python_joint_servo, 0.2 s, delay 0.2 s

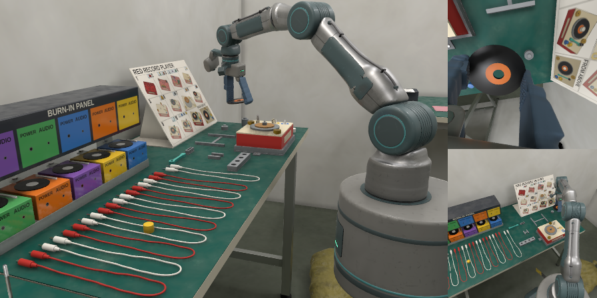R joints 36 44 58 -7 71 85, 591 -448 123, 3 -16 -99, 86 -49 10, 84. Torso joints 18. Base. Camera 205 1051 382, 26 -92 -29, -96 -27 -1
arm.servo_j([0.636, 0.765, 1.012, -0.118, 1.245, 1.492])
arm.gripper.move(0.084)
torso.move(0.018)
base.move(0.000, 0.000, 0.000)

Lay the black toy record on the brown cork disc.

arm.servo_j([0.627, 0.664, 1.190, -0.120, 1.221, 0.934])
arm.gripper.move(0.078)
